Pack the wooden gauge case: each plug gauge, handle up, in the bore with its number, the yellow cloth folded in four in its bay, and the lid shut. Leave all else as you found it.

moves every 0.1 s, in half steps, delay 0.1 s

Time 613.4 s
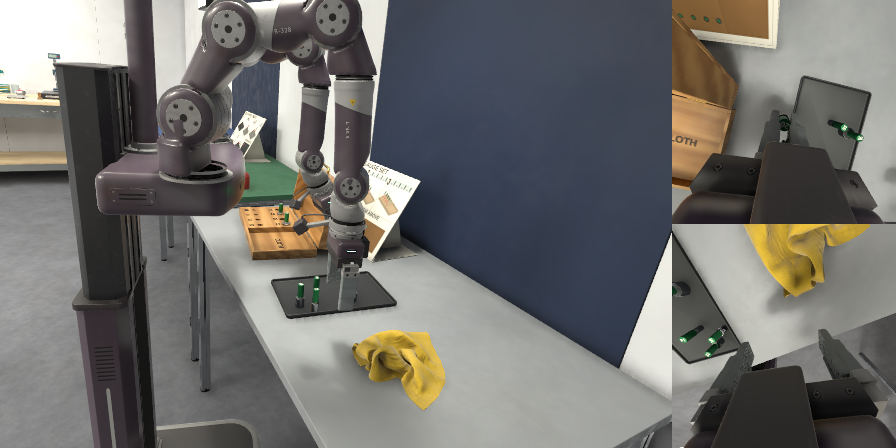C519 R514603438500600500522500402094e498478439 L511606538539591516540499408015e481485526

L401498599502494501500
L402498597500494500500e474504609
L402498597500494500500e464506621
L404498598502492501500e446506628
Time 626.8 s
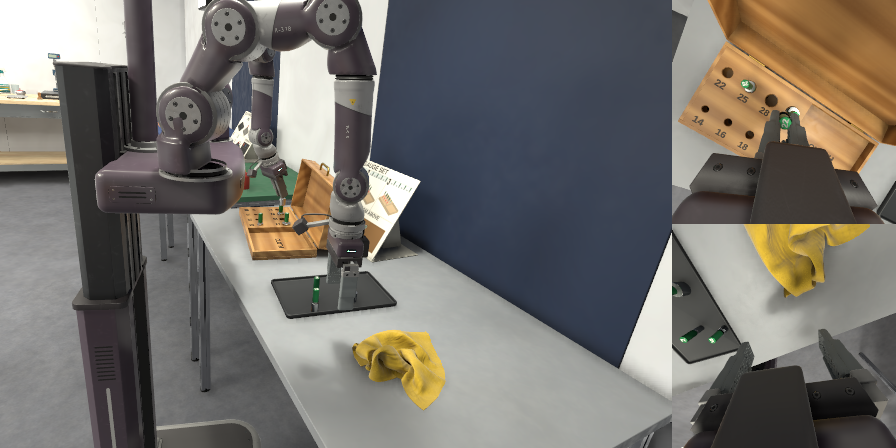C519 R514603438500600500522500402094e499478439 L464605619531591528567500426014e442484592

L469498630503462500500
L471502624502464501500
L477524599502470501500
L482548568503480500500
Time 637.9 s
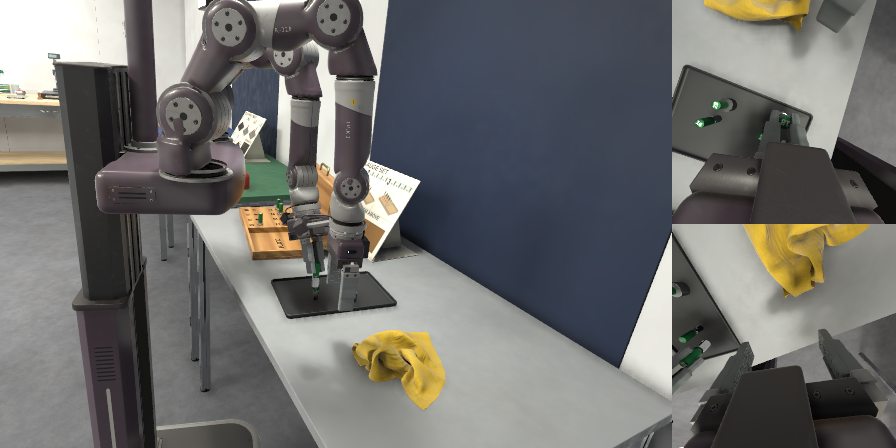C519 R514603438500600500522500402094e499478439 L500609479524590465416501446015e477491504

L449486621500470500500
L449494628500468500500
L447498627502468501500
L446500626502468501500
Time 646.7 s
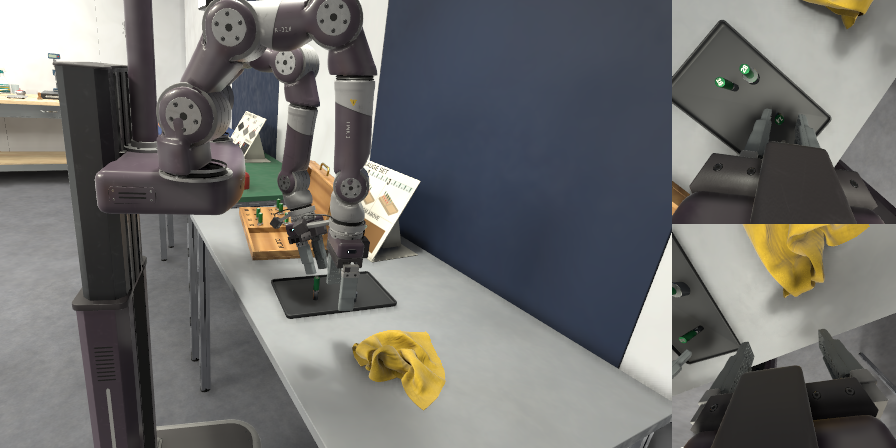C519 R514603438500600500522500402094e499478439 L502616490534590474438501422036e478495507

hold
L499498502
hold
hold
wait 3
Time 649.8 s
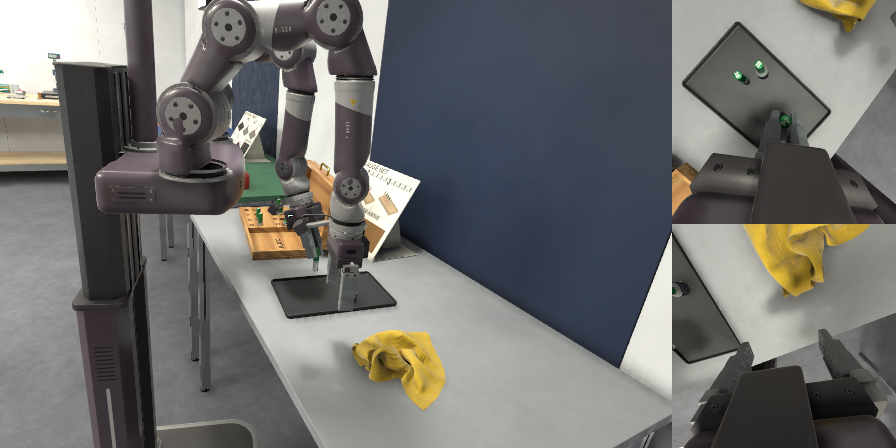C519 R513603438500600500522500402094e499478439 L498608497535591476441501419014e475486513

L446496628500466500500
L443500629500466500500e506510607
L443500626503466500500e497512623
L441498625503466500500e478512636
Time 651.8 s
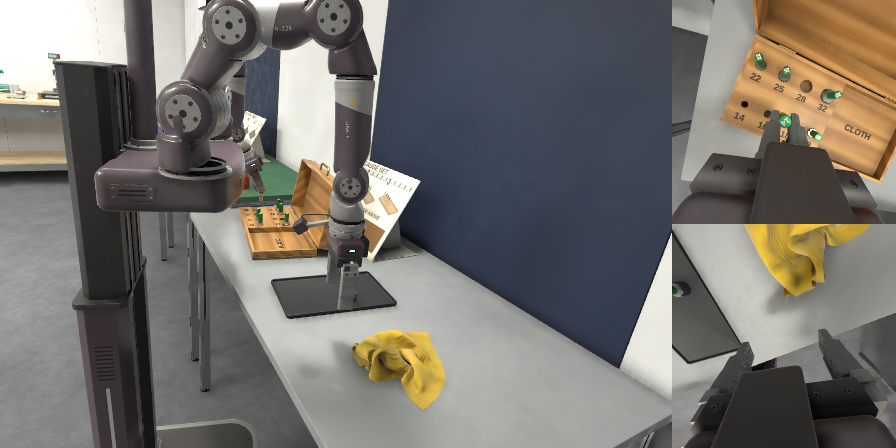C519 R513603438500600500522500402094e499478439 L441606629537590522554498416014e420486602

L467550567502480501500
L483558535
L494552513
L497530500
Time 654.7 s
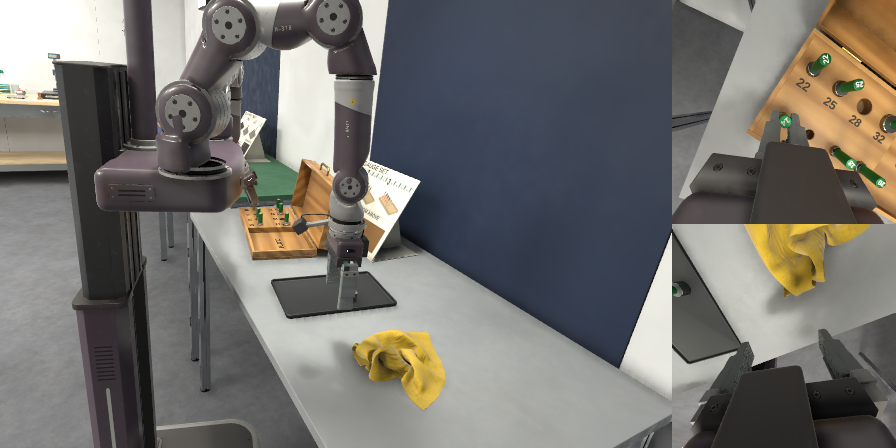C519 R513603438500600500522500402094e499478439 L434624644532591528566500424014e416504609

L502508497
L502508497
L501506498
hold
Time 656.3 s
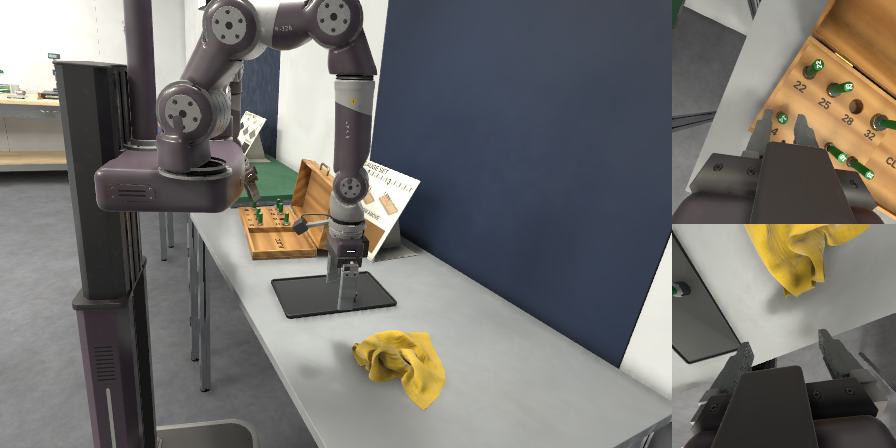C519 R513603438500600500522500402094e499478439 L434619644533590528566500424033e416500609

hold
hold
L504484488501496508503
L514460470504488522500
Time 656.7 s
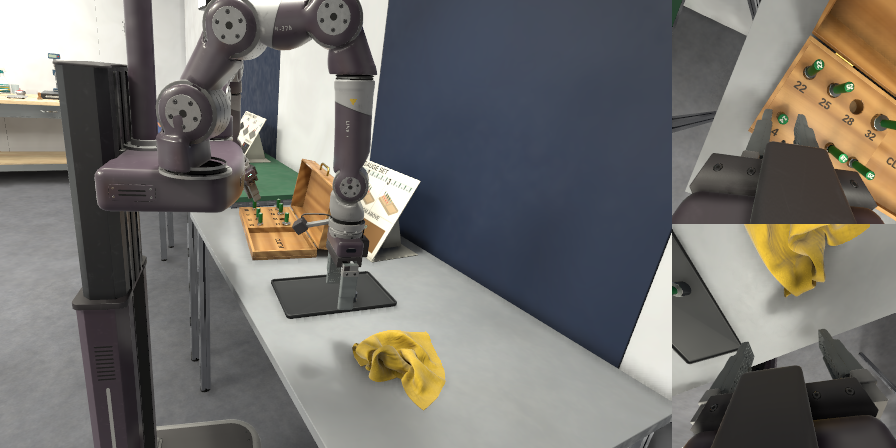C519 R513603438500600500522500402094e499478439 L434619644532590528566500425034e416500609

L524446448505484528500
L542462417504486515500
L559486395501490498500
L567498388499494487500
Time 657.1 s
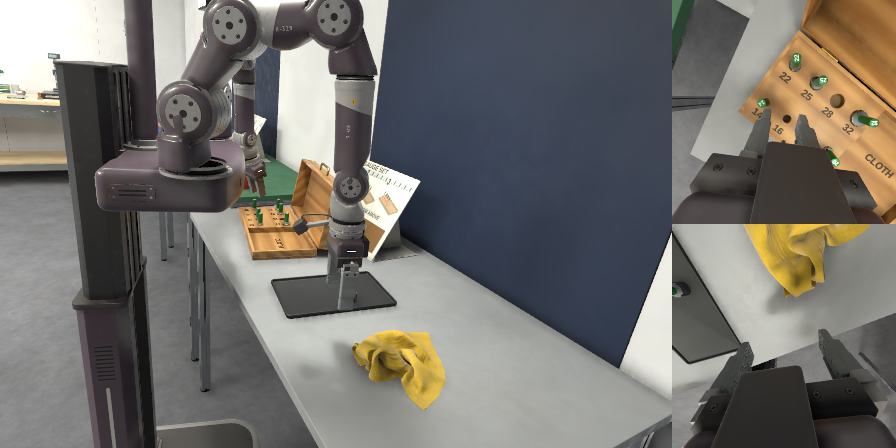C519 R514603438500600500522500402094e499478439 L441611631517593534572511432036e427490598

L570502388497498480500
L571502386495498482500
L569500385498494486500
L569498385499492492500
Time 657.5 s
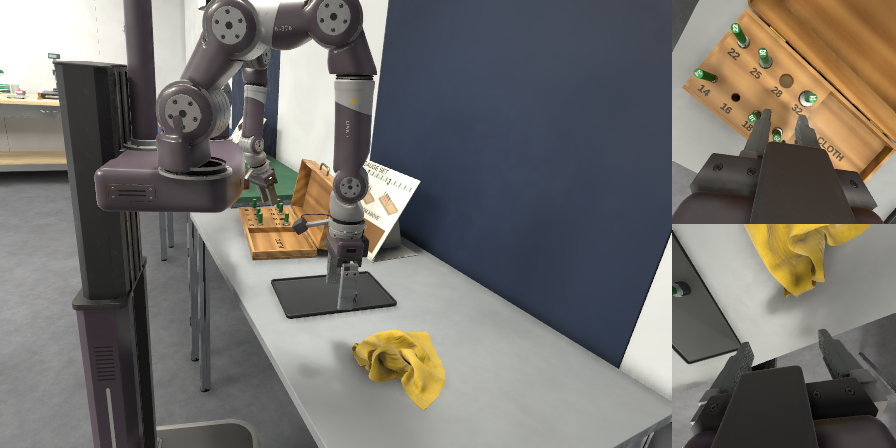C519 R513603438500600500522500402094e499478439 L456611608526591533575502434036e439490590

L569500385498490496500
L568500386498490499500
L567500388500490497500
L564500388500490497500
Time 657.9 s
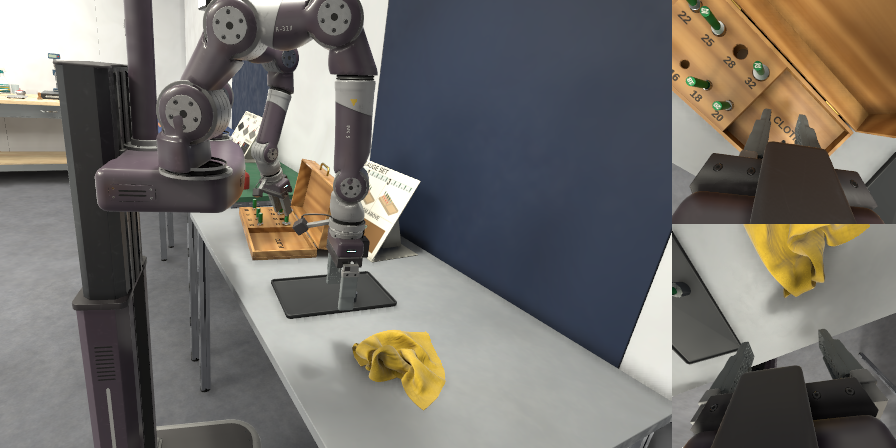C519 R514603438500600500522500402094e499478439 L471612584525591534580501440036e460491574

L565502387498490499500
L567502388498490499500
L570502388497492498500
L567502384487494498500
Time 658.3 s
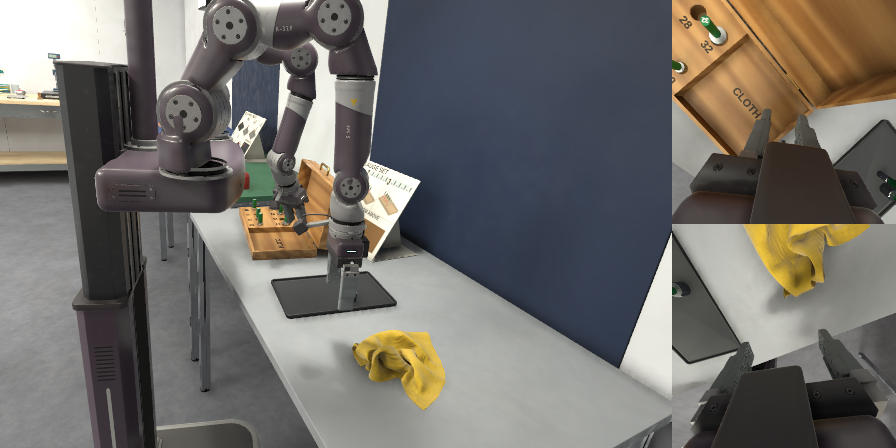C519 R514603438500600500522500402094e499478439 L484612561522590536585500447036e477491544

L570504380472496498500
L569504378463496501500
L566502382459496506500
L554502399464496509500
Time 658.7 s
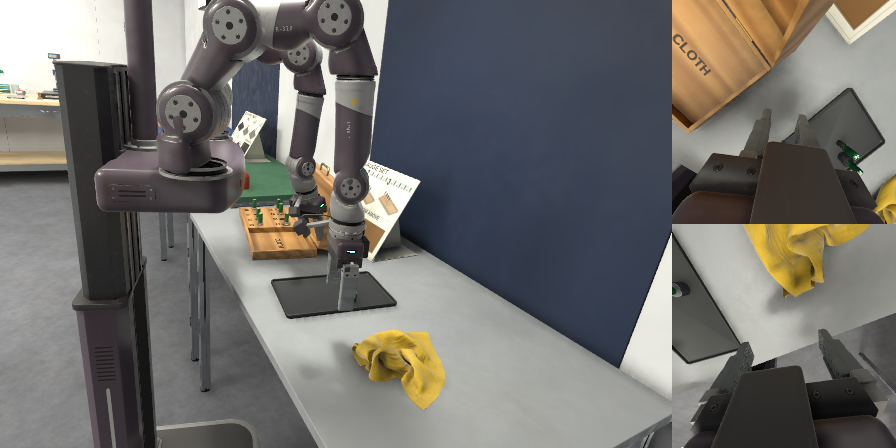C519 R514603438500600500522500402094e499478439 L499613536521596520587491451036e480489526

L543500418470496511500
L540500426472496512500
L537500433479494512500
L534500441488494511500
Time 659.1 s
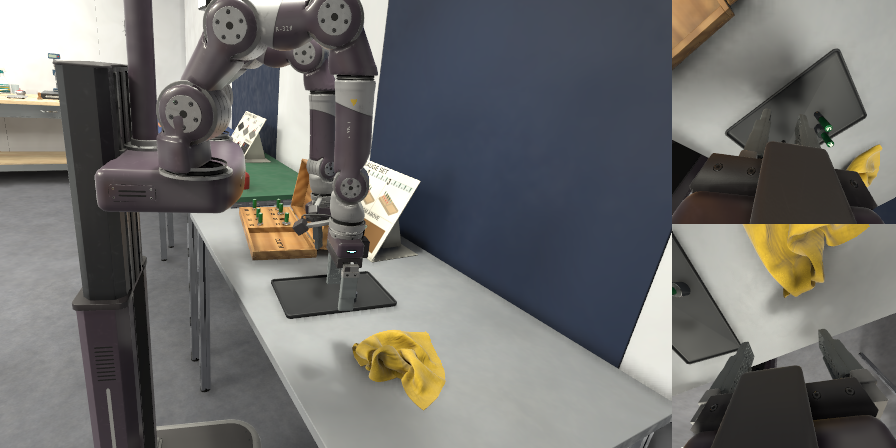C519 R514603438500600500522500402094e499478439 L508614518512599501589490457036e484489521

L532500444496494509500
L532500447500492507500
Re493502500 L532498447506492509500e493518461
L532500454520494507500
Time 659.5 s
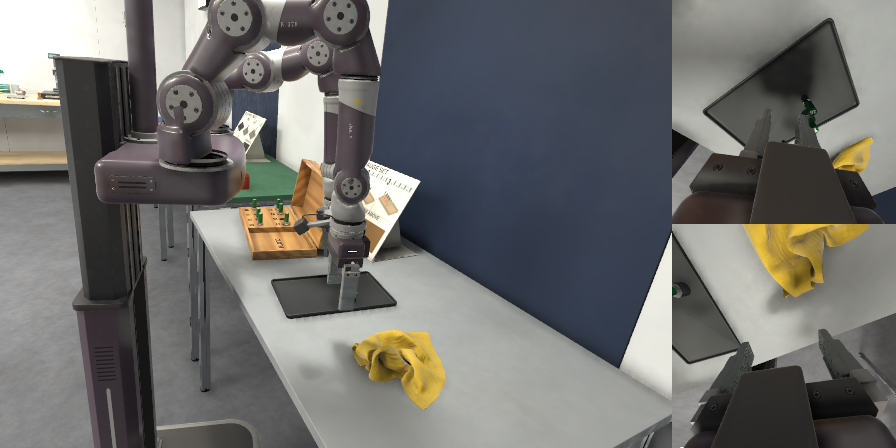C519 R514603438500600500522500402094e501477439 L513614507508600497592491462036e493488514

Re487502501 L537498451534492504500e469534429
L537500450544490507500e465548421
Re494502501 L519498445547488513500e459554420
L501488432546488515500
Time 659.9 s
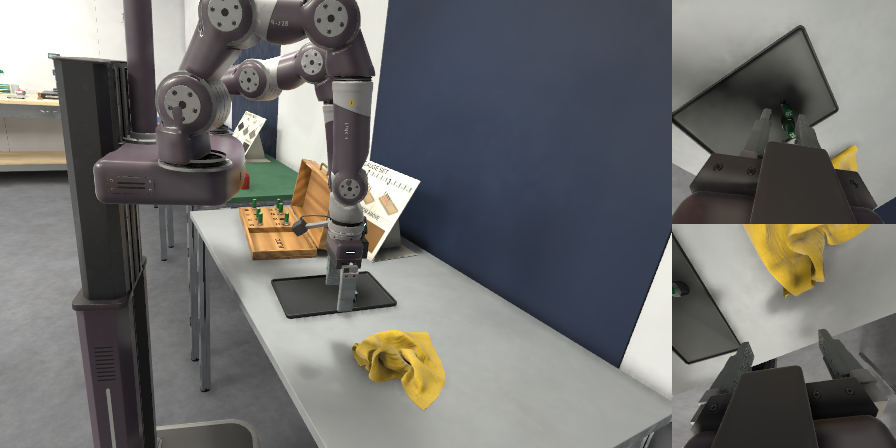C519 R513604438500600500522500402094e498478439 L524616504518597514593489464036e492494506

L499500438541492504500
L511508471530496492500
hold
L502500504503500495500
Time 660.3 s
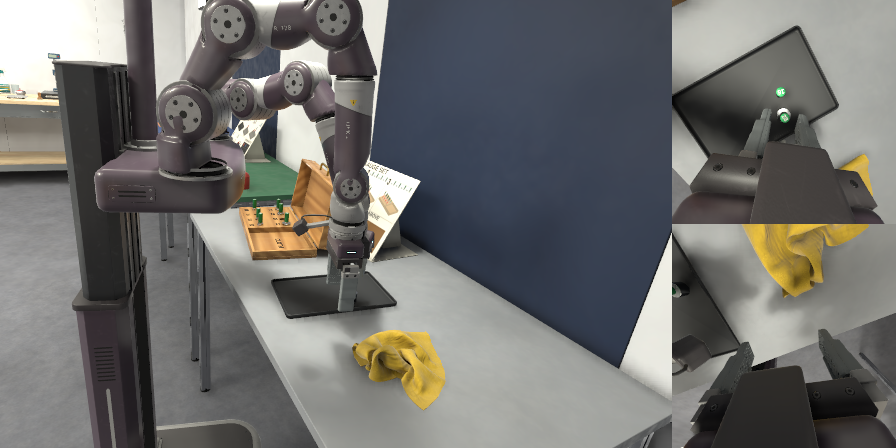C519 R514603437500600500522500402094e499478439 L525616493513591539595500468036e486505491

hold
L499500502
hold
hold
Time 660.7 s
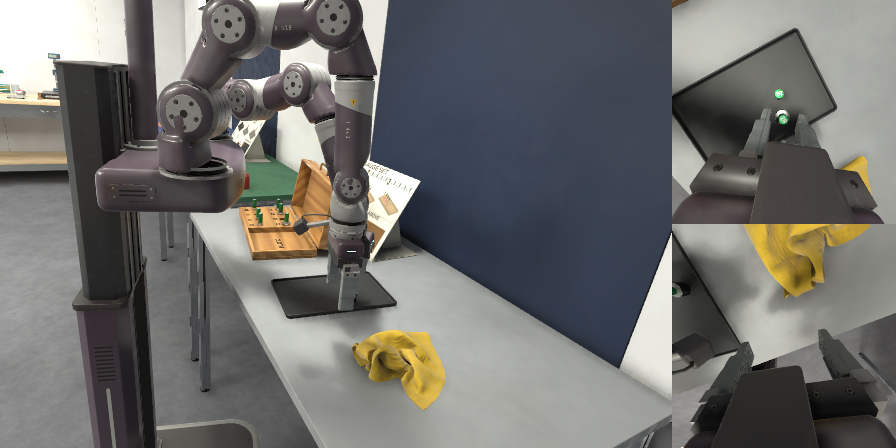C519 R514603438500600500522500402094e499478439 L525616494515591540595499468036e485505491

hold
hold
hold
hold
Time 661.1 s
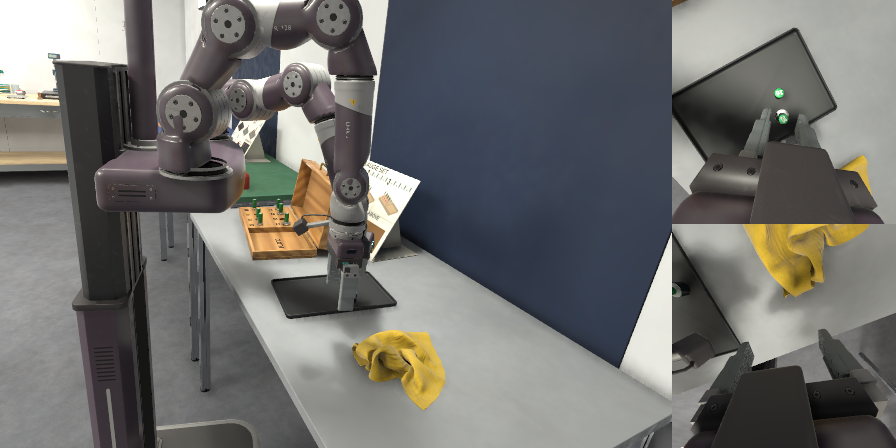C519 R514603438500600500522500402094e499478439 L525616494515591540595499468036e485505491

L498498503
L497500505
L497500505
hold
hold
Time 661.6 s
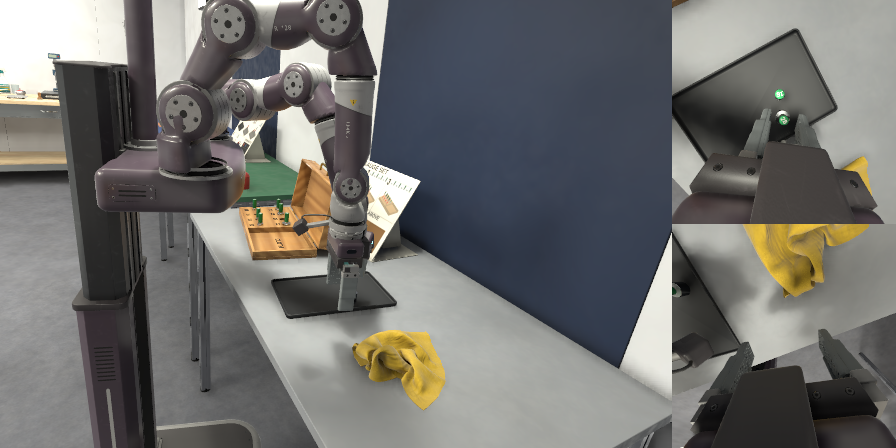C519 R514603438500600500522500402094e499478439 L525617494515591540595499468036e485505491

hold
L497522500
L500544500
L501552498
L501546498500500500464
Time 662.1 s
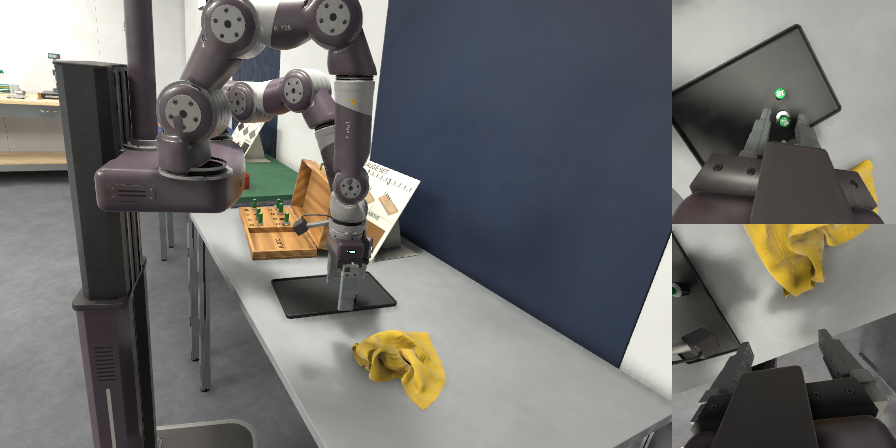C519 R514603438500600500522500402094e499478439 L525621494514591540595499468036e486510491

L498528499
hold
hold
L497506500
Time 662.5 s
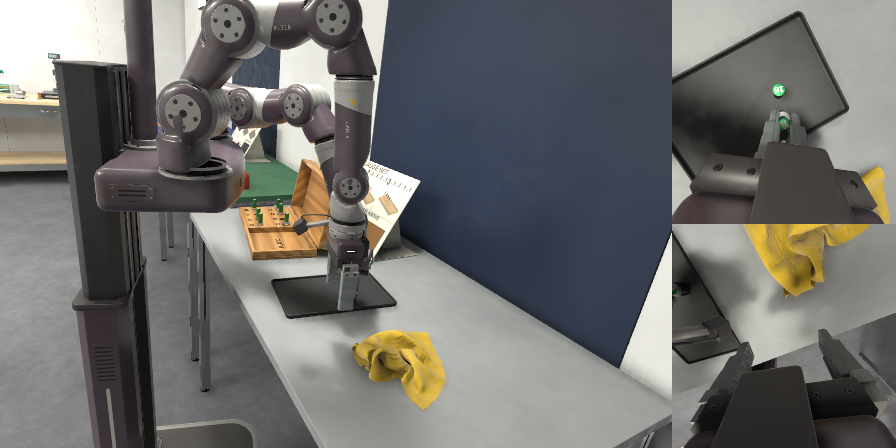C519 R513603438500600500522500402094e499478439 L526627494515590541595499468015e486516490

hold
L497500500
L497478500
L496446502
L495408507
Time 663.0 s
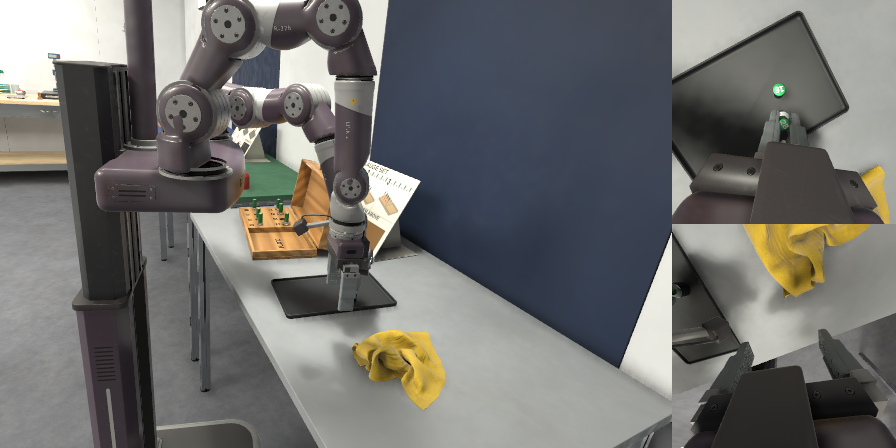C519 R514604438500600500522500402094e499478439 L525626494514590540595499468015e486515490

L486390520
L467414557
L450454595
L441482618
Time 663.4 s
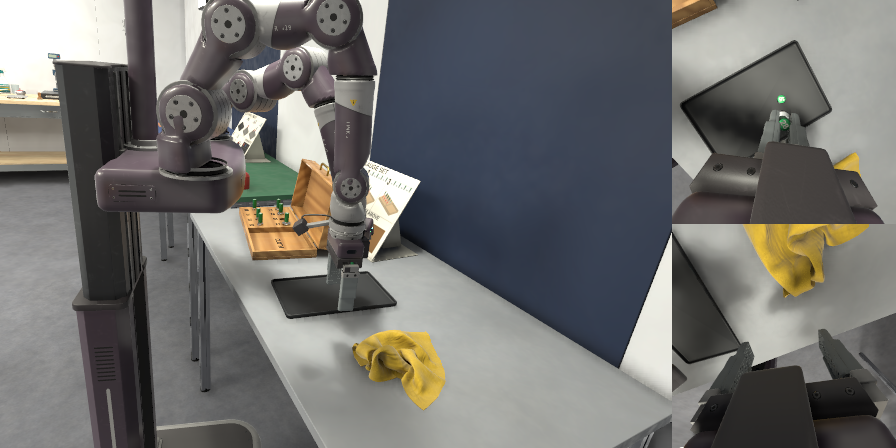C519 R513603438500600500522500402094e499478439 L523608498515591539595498467015e485495494

L439492621
L437496620
L437498620
L437496620
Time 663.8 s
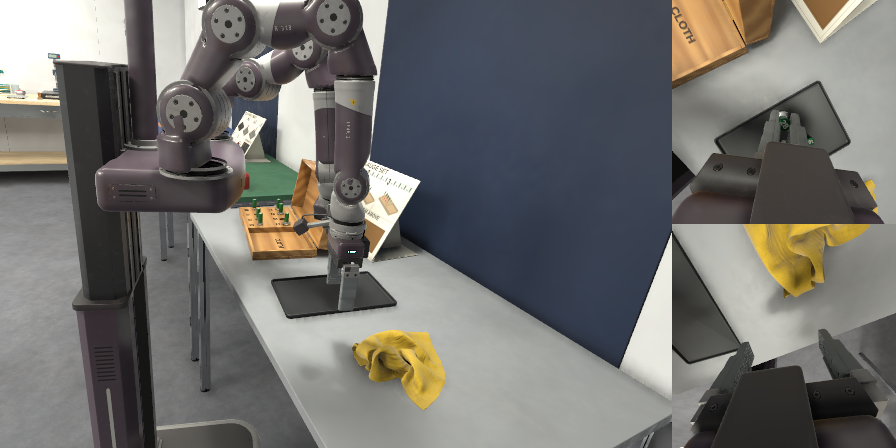C519 R514603438500600500522500402094e499478439 L511606523515591539595499467015e487486506

L436498619
L437498620500500500500e519498601
L439498621e514504615
L441498622e506506627
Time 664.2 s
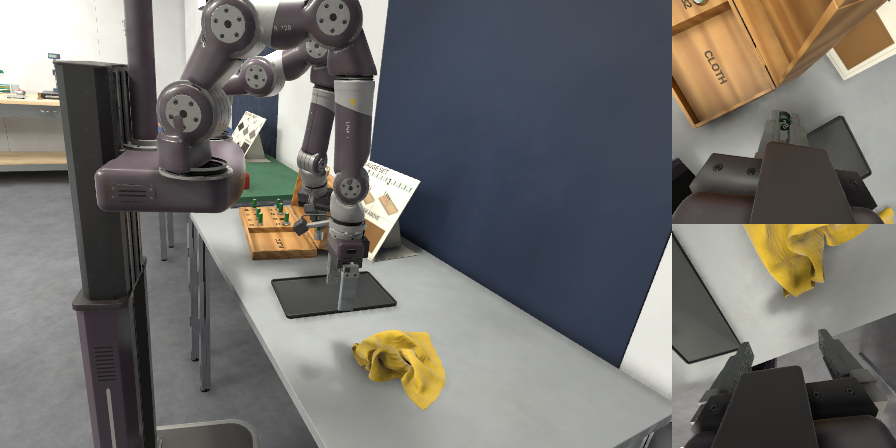C519 R514603438500600500522500402094e499478439 L499606548514591539595499467015e491484524

L442498621
L442498621
L442496621
L445496620
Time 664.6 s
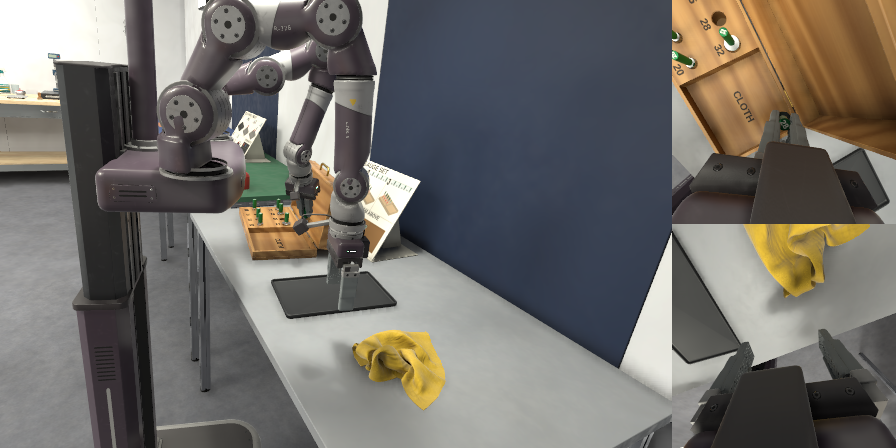C519 R514603438500600500522500402094e498478439 L487606573514591539595499467015e490485553

L445498620
L446498621
L446496621
L447496620e400492586
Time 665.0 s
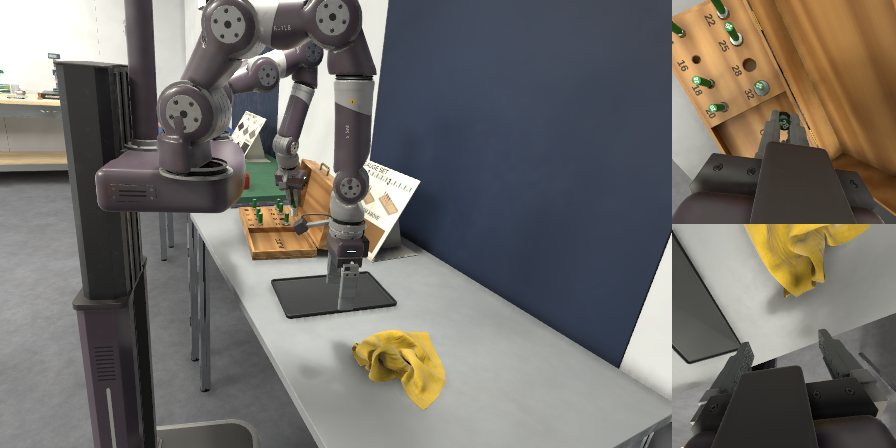C519 R513603438500600500522500402094e498478439 L476606598514591539595499467015e475485582

L450502616e409502570
L460528592e437528558
L472552561e467552547
L486558530e489560534
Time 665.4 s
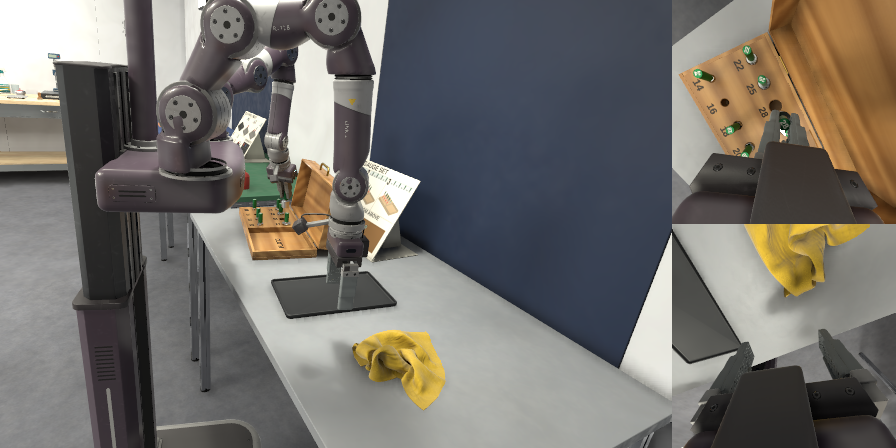C519 R513603438500600500522500402094e498478439 L466609621514591539595499467015e457487597

L496550509500500500500e501554520
L500528500e503530510
Le500510503
Le500500500
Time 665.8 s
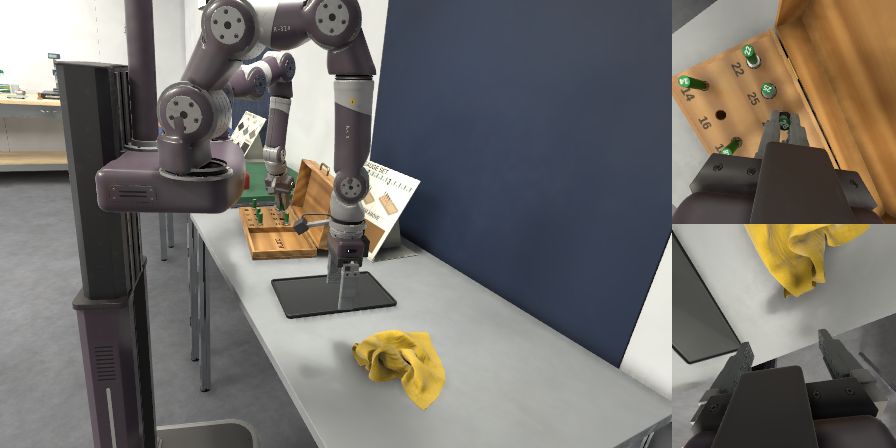C519 R514603438500600500522500402094e498478439 L465619626514591539595499467015e456498602

Le502502497
hold
L500498497e500500500
Le500500500
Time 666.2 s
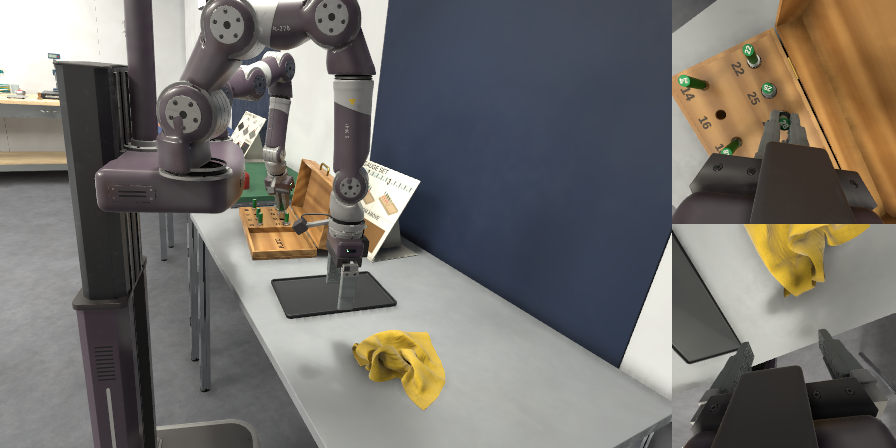C519 R513603438500600500522500402094e498478439 L465619626514591539595499467015e456498602

Le500500500
Le500500500
Le500500500
Le500500500
Le500500500
Le500500500
Le500500500
L498496496e501498498
L499496494
